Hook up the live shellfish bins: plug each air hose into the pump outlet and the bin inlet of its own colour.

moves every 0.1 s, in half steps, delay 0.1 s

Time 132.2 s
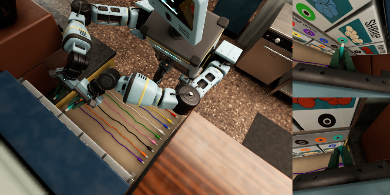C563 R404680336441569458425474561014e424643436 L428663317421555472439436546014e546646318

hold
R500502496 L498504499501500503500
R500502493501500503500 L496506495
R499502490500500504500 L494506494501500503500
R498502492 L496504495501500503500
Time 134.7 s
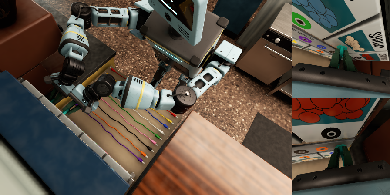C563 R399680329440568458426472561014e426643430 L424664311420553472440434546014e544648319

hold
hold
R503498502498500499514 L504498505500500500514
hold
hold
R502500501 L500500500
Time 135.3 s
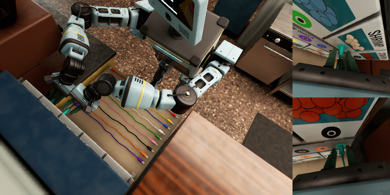C563 R400680330440568457426473561028e426643430 L424663312420553472440434546028e544648319

R502496504 L503498502
R509486512 L516490509
R522470529500504500500 L536474514501496498500
R538458550498512499500 L561462519500492496500
R550464570496520500500 L579466507501484491500
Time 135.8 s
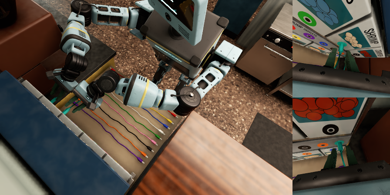C563 R405675336439568459428473564028e425640435 L432659315422555471438435544028e549644315

R557484581496530500500 L589484482501476487500
R560504583494536499500 L588502463502470485500
R563512578494538499500e503484511 L584510454503468483500
R566514577494538499500 L581512452504466481500
R567512580494538499500 L580510454502466480500e530472492
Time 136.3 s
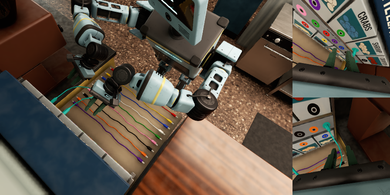C563 R421675357429566475451479584028e425636440 L454658306440565453421444524028e560638309

R564516581495538497500e506484494 L582510455502466480500e530478492
R561520582494538499500e512472491 L584508454501466482500e529484489
R558536575494538499500e516468484 L586512450501466482500
R552556567494538499500e516474472 L585510452503466483500
R538576554495540497500e514488460 L584512451504468481500
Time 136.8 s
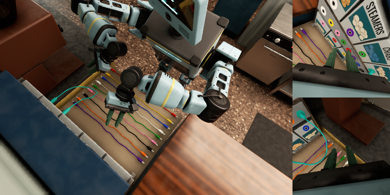C563 R436683378425566495481486597028e428630437 L477661294468573440410458496028e568634306

R523592536495540497500e514498448 L581512452502468480500
R513602521494538499500e510522439 L578526453502466480500
R506602513494538499500 L570542455501466482500
R494596499492538498500 L555562460501468482500e500510496
R476586477492536498500 L538576466501468482500e482512503
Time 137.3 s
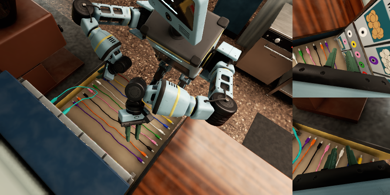C563 R439709383428567517517493598028e430638423 L496671281500578437409474468028e573635304

R460562454492536498500 L523584472503466483500e463522509
R446534434494536499500 L515592478503466483500e453526514
R438512423494534499500 L512590479501468482500e443532518
R437504422494530499500 L510592478501468482500e442546520
R436500419494522499500 L509592480501468482500e440562521
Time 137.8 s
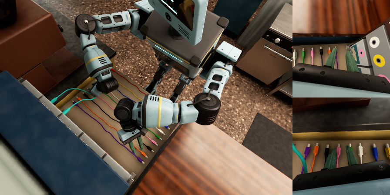C563 R425718366437570535548498588028e433648412 L501695274532576443420489441028e560643308

R437502417496512500500 L509592480501468482500
R438500423 L508588482502472485500
R441498429 L508578482502478489500
R454498444498498499500 L506562485500484493500
R472498461 L503542490500492496500
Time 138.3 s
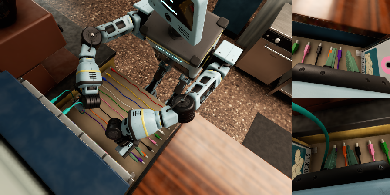C563 R409718347440571538553500585028e441654399 L503717269554572455436499423028e546662316

R484498479 L502522497499496497500
R493498492
hold
hold
hold
R498504499 L499504497
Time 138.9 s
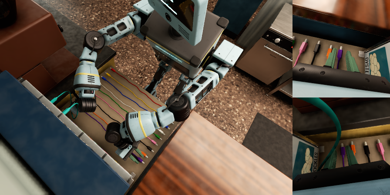C563 R407717344440571537552500585028e442656397 L503720269555571456438500422028e544664317

R498510499 L499510497
R498518499 L500518500500502500500
R499522502 L500522500
R499520502 L500520500
R500516500 L499516502
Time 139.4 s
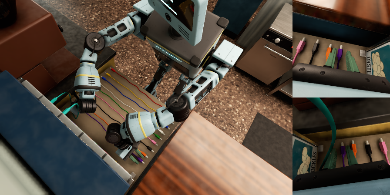C563 R407721344440571537552500585028e443658397 L503724269555571455437500422028e544667318

R500510500 L499510502
R500508500 L500506500
hold
L500502500
R500500500502500501472 L500500500500500500472
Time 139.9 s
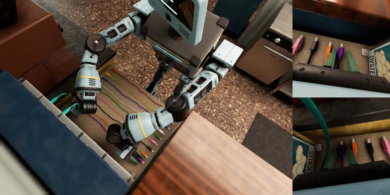C563 R407724344440571537552500585028e443659396 L503726269555571455437500422028e544668318

R502500501
R502500501500500500500
hold
hold
hold
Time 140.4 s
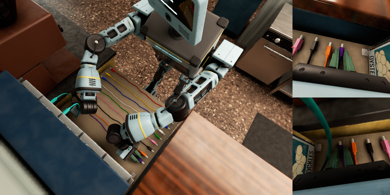C563 R407723344440571537552500585014e443659396 L503726269555571455437500422014e544668318

R500500500500500500514
hold
hold
hold
R500496500
R500488500
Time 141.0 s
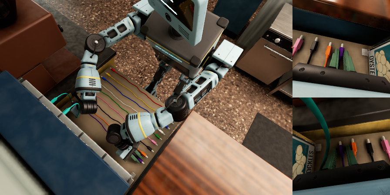C563 R407723344440571537552500585028e443659396 L503726269555571455437500422014e544668318

R500478500
R500470500
R500468500
R500476500
R500488500
